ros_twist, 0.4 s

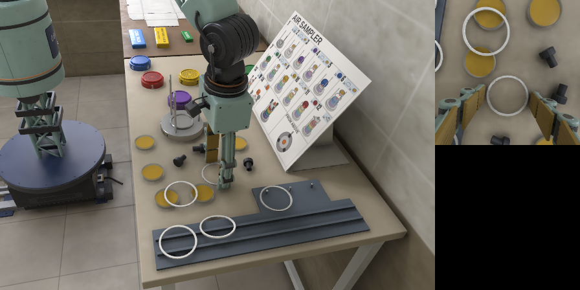R 608 -786 23, 0 0 -100, -9 100 0, 86. Base. Camera 430 -1359 632, 22 72 -66, 97 -23 7

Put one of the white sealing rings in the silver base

twist: {linear: {x: 0.000, y: 0.000, z: -0.001}, angular: {x: 0.01, y: 0.00, z: 0.00}}
gripper: {position: 0.076}
cmd_vel: {linear: {x: 0.000, y: 0.000}, angular: {z: 0.000}}
